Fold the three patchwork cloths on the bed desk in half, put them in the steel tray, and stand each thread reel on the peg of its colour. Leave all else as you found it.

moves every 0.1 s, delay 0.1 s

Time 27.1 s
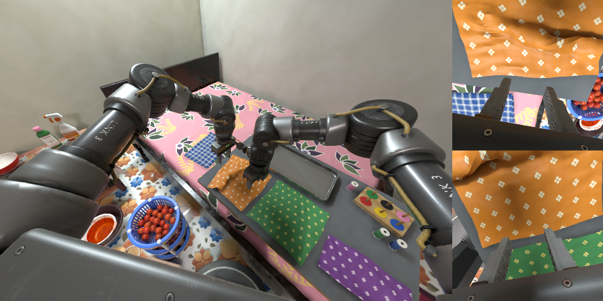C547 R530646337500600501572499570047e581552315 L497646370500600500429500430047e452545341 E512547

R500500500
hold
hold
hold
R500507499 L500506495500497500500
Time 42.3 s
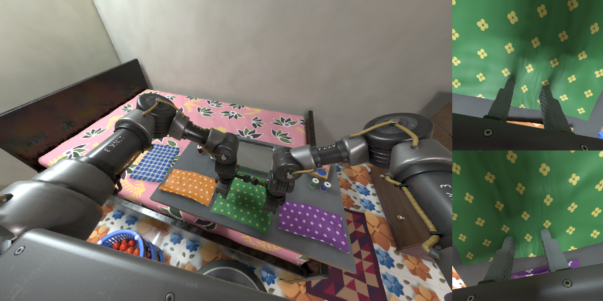C547 R546664317500600500535500594028e594558312 L500664334500600500465500406027e449563342 E512547

R502503502500500500490 L501503502500500500490
R502503503 L501503503
R501503503499500500491 L500503503500500500491
L501503503
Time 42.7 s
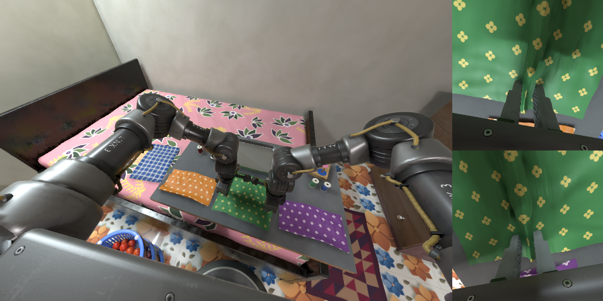C547 R546664318500600500535500594009e594558312 L501664335500600500465500406007e449563342 E512547

R501503502500500500495 L500503502500500500495
hold
R501503502 L500503502
hold
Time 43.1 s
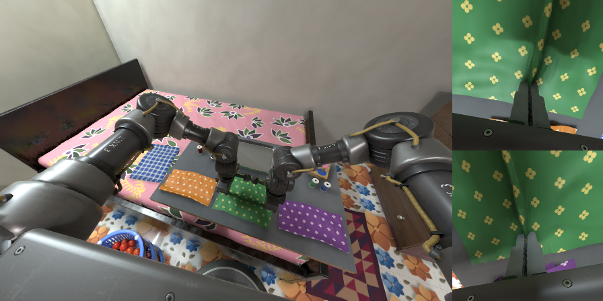C547 R546664319500600500535500594002e594558312 L501664335500600500465500406002e449563342 E512547

hold
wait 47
R502496504502500500500 L501496504502500500500
R503488507504500499500 L502488506504500499500e501488501
R504473510506500498500 L503473509506499498500e497477502
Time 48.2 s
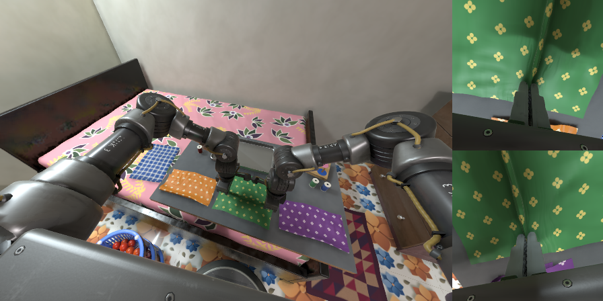C547 R546662319501600502535498594002e595556311 L501662336501600502465503407002e449561341 E512547

R505461512508500496500e500483500 L504461512508499497500e495469502
R507454517511499495500e497459499 L506454518511499496500e496466500
R509455522512499495500e493451498 L509455523512500495500e495466500
R511458529512500495500e496457496 L511458529512500495500
